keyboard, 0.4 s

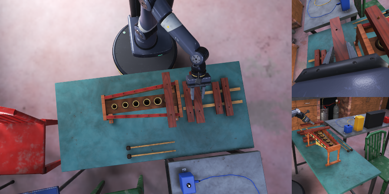R 267 1069 119, 10 64 -76, -99 0 -13, 39. Base. Camera 1306, 0 99 11, 100 0 0

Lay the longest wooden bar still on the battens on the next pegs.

> a90 r31 s10 x10
